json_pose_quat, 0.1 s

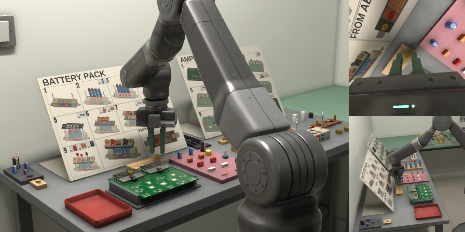R 604 -311 35, 0 0 -100, -87 -49 0, 20. Base. Camera -312 769 529, 60 -76 -27, -79 -62 -1
{"arm": {"position": [0.604, -0.311, 0.035], "rotation": [0.001, -0.864, 0.504, 0.000], "gripper": 0.020}, "base": [0.000, 0.000, 0.000]}

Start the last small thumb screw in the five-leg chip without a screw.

{"arm": {"position": [0.605, -0.310, 0.028]}}
